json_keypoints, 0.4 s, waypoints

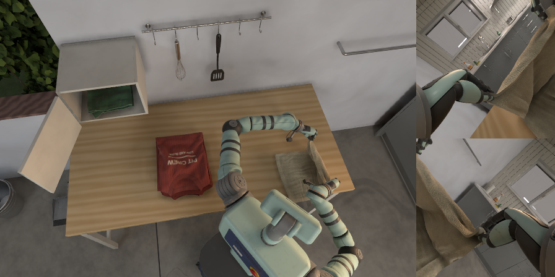R 498 -20 990, 36 -8 -93, 91 -19 37, 0, tips 13 35 103, 19 45 105, 7 44 104. L 616 217 990, 26 -26 -93, -66 66 -37, 0, tips 14 -38 105, 19 -45 106, 3 -40 105. Base. Camera -251 11 2335, 29 36 -89, 78 -63 0
{"right": {"points": [454.6, -10.5, 1102.0, 488.7, -17.8, 986.7, 506.9, -21.5, 994.1], "thumb": [12.8, 34.9, 103.3], "index": [19.1, 44.7, 105.0], "middle": [6.9, 44.2, 104.5]}, "left": {"points": [583.8, 248.5, 1101.8, 609.0, 224.0, 986.6, 622.1, 210.9, 994.0], "thumb": [13.8, -37.9, 104.9], "index": [18.9, -44.8, 106.3], "middle": [2.5, -40.3, 105.0]}, "base": [0.0, 0.0, 0.000]}

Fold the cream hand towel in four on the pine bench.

{"right": {"points": [411.5, 9.6, 1082.4, 453.3, 0.2, 969.9, 471.0, -3.5, 978.5], "thumb": [17.8, 66.2, 84.3], "index": [15.4, 22.3, 92.1], "middle": [4.4, 33.9, 98.4]}, "left": {"points": [543.4, 272.2, 1082.0, 574.0, 242.2, 969.4, 586.8, 229.5, 978.1], "thumb": [17.0, -69.3, 86.4], "index": [14.7, -18.7, 92.3], "middle": [4.8, -29.6, 98.4]}, "base": [0.1, -0.1, 0.000]}
